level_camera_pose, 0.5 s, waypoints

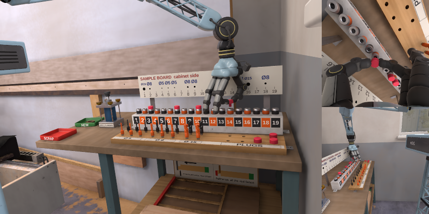R 254 196 894, 3 100 1, -89 3 -45, 17, tips 0 -22 157, 30 96 176, 0 18 159, -30 95 176. Base. Camera 311, -2 20 98, 99 10 0
R563549473503600501411503455017t500500500i500500500m500500500r500500500 B500500500

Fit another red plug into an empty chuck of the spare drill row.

R563551474503600501411503455002t500514493m500477486r500501500
